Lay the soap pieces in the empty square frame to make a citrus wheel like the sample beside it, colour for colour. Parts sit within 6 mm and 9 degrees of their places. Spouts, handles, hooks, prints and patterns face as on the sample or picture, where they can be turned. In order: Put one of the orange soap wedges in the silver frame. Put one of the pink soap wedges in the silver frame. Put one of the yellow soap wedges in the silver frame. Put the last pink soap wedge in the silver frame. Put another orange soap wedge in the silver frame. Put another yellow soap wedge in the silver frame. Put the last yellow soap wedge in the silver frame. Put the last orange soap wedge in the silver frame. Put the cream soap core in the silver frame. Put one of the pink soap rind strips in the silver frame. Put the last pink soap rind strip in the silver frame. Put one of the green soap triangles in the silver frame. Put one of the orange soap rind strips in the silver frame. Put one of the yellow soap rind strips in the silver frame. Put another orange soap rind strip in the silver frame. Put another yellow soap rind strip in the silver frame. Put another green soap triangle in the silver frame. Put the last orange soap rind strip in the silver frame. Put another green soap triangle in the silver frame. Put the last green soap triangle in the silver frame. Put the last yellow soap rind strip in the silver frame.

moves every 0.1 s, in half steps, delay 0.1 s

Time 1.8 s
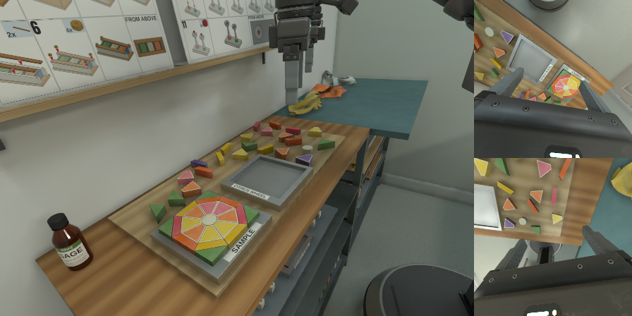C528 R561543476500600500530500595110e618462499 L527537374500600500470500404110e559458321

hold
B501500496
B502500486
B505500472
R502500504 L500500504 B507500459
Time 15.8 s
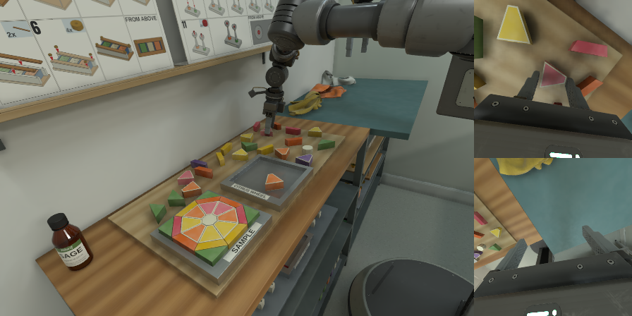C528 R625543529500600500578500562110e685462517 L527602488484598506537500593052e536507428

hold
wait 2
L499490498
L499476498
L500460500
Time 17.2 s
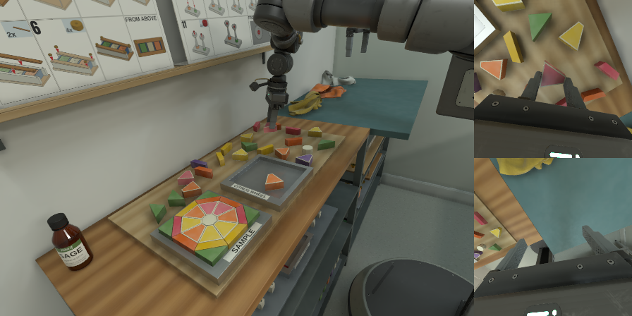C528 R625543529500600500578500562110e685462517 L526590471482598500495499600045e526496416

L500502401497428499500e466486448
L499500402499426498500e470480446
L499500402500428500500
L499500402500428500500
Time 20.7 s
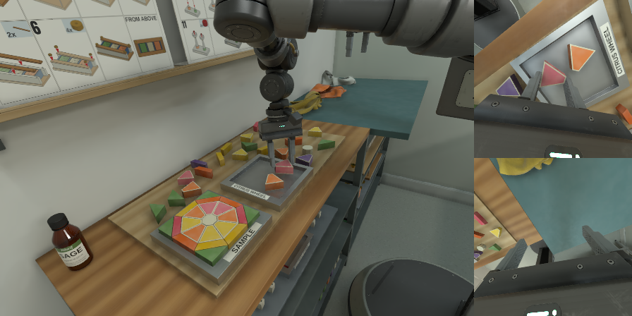C528 R625543529500600500578500562110e685462517 L526596407502598482401500489045e506497371

L500514500
L502512499
hold
hold
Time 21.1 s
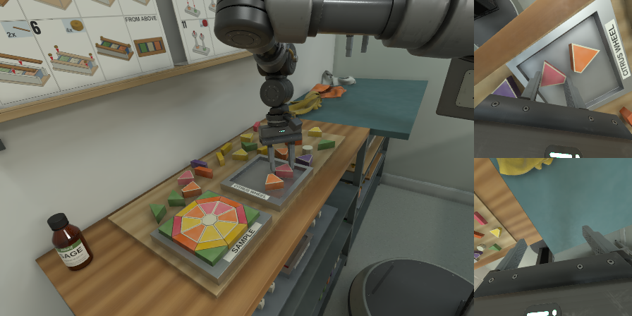C528 R625543529500600500578500562110e685462517 L526600407502598482401500489045e506499372

L500500500
hold
L500500500500500500510
L500500500500500500504
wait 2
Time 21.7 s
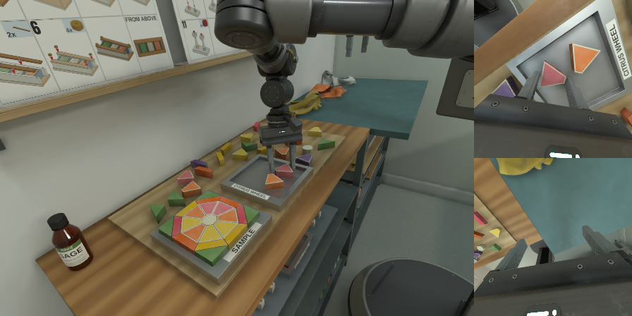C528 R625543529500600500578500562110e685462517 L526600407502598482401500489051e506499372

L500498500
L500482500e501482497
L502466504500502500500e503472496
L516466523502510499500e507476517
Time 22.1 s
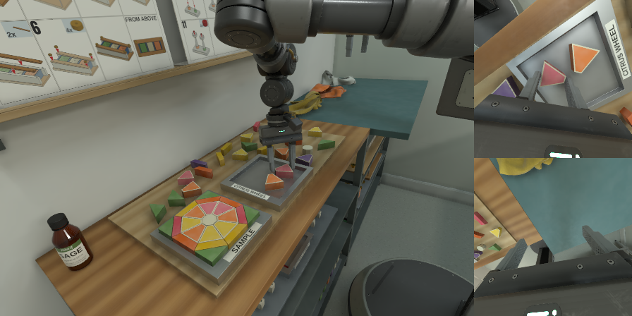C528 R625543529500600500578500562110e685462517 L526598407502598482401500489049e506498372

L532476544504518498506e512482541
L547490568505528497500e521488570
L556498586506534499500
L561498592508536498500
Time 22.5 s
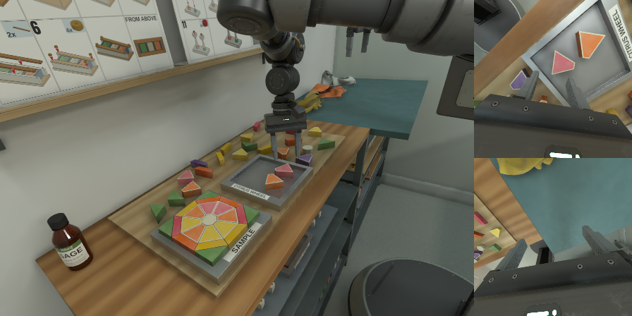C528 R625543529500600500578500562110e685463517 L532593415501599484400501501055e509494380

L563498591507536496500
L561500588507536496500
L562500589508536498500e543498583
L563500591508538498500e549496582
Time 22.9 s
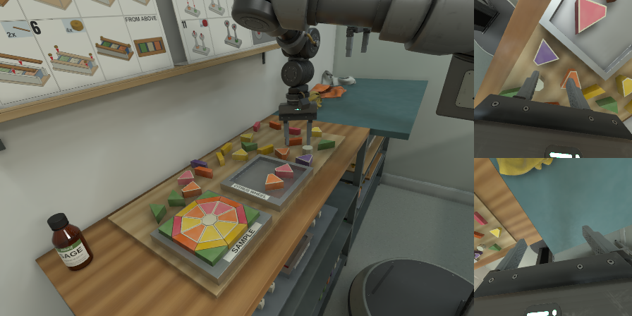C528 R625543529500600500578500562110e685463517 L545593435499599489404503527055e516494399

L561500592508538498500e550498575
L560500590507536496500e552502570
L561500588507536496500e554500565
L556502581508534498500
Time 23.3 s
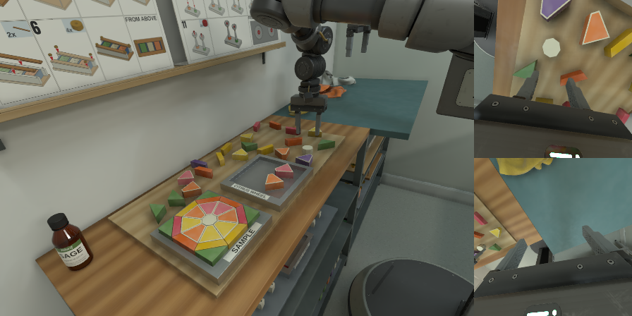C528 R625543530500600500578500562110e685462517 L558593454499600494415502553055e527494416

L552506574508530498500
L539510558505524497500
L526512538504516498500
L512508519
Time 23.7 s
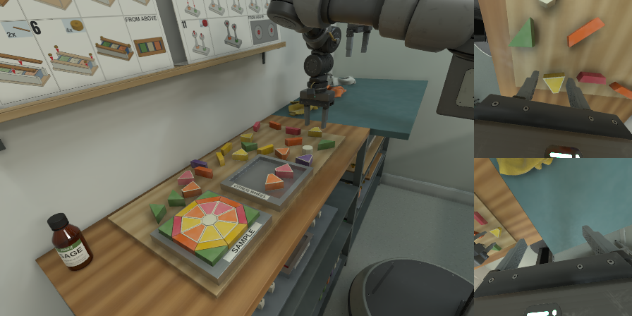C528 R625543530500600500578500562110e685462517 L568595470500600499429501570055e537495427

L503506505503502501500
L500502500
hold
hold
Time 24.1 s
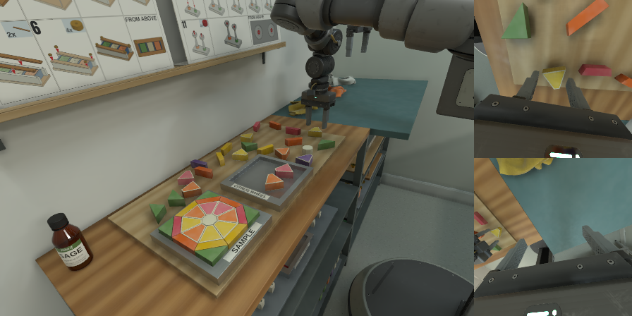C528 R625543529500600500578500562110e685462517 L570596472500600500431500573055e539497429

hold
L500518500
L500534500
L500532500
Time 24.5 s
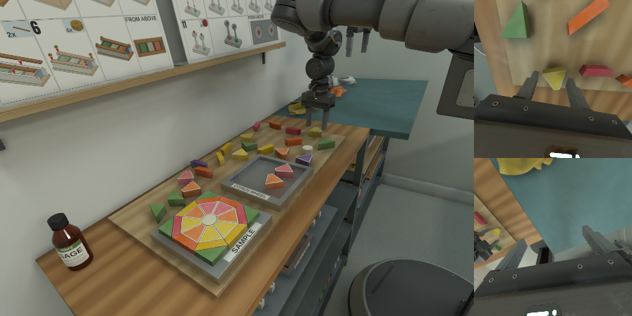C528 R625543529500600500578500562110e685462517 L570598472500600500431500573055e539497429

L500518500
L499508498
hold
L500500500
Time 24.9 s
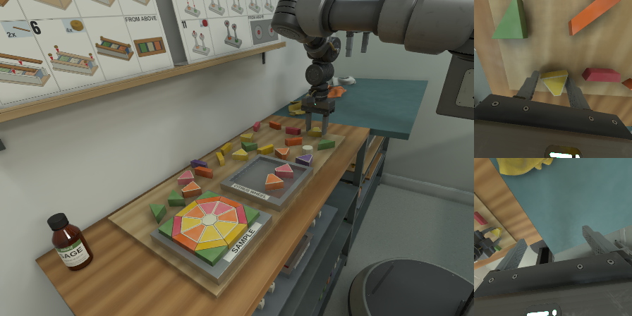C528 R625543530500600500578500562110e685462517 L570602473500600500431500573055e539501430

L500500500500500500489
hold
L500500500
hold
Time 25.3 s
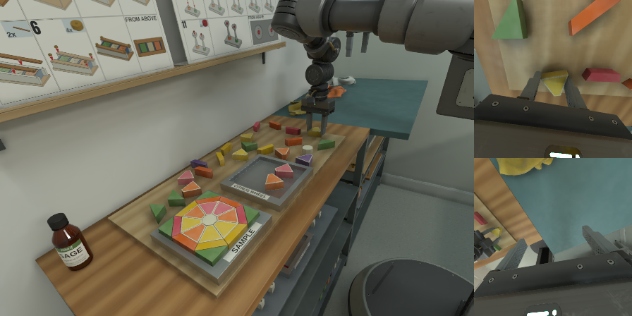C528 R625543530500600500578500562110e685462517 L570602473500600500431500573047e539501430

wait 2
L500490500
L500476500
L500460500e503468496
L497452495500502500500e496458488
L480454479500510500500e480462474
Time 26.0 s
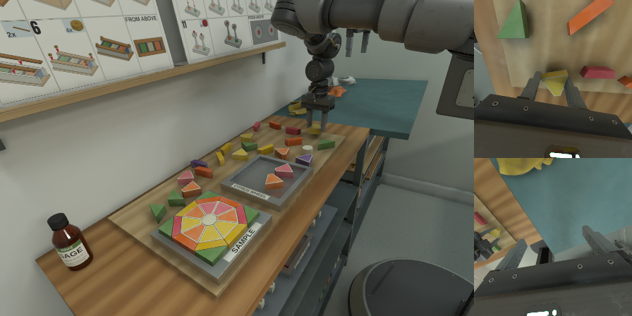C528 R625543530500600500578500562110e685462517 L570599473500600500431500573046e539498429

L460468458500518500500e463468458
L438484437499526498500e447474442
L423494421499534498500
L417500414500536500500
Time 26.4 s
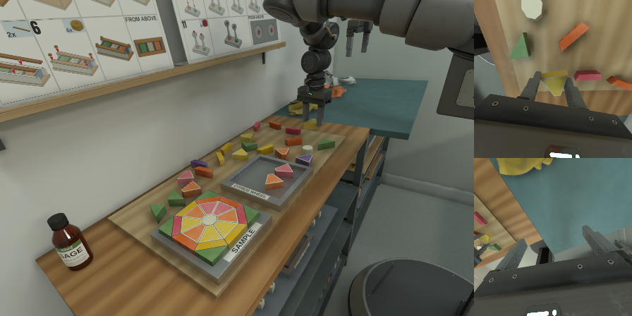C528 R625543530500600500578500562110e685462517 L562591465500600500441500580046e532491421

L417500414500536500500
L419500414500536500500e447488410
L418498416500536500500e450490404
L418498416500536500500e448510396
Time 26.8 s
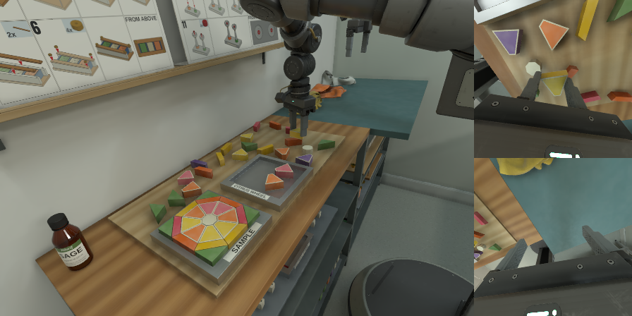C528 R625543529500600500578500562110e685462517 L545591447500600500464500593046e519488402

L417500414498536501500e451520392
L417500414498536501500e460522392
L417500414500536500500e469520388
L418498416500536500500e477516390
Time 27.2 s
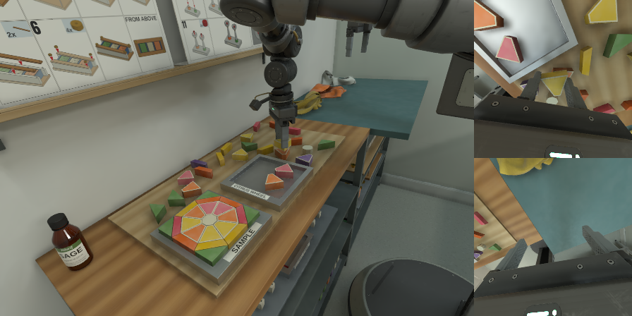C528 R625543529500600500578500562110e685462517 L528591429500600500489500599046e509491379

L419498418501536502500e487512401
L423500421499536503500
L431502428498532501500e495522417
L447504446500524500500
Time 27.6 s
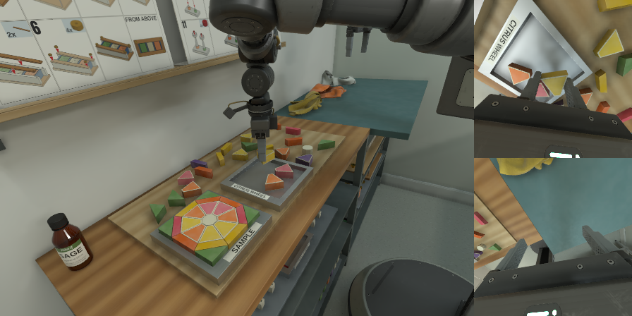C528 R625543529500600500578500562110e685462517 L511591411500600500515500599046e505494357

L465508464500516500500
L484510481
L495508496
L500506500
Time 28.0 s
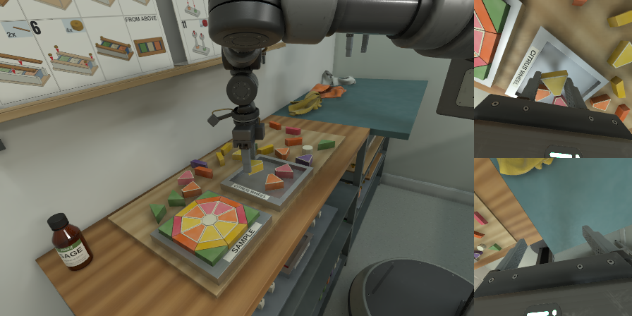C528 R625543529500600500578500562110e685462517 L503592402501600500528500596046e505498347

hold
hold
hold
L499494498
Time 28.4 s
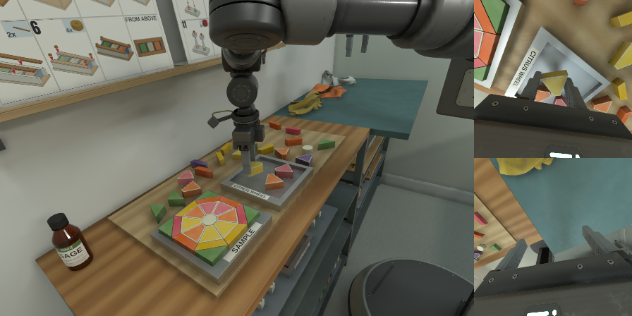C528 R625543529500600500578500562110e685462517 L503593402500600500528500596046e505498347

L499492498501500502500
L501496497
L501504497
L499506498
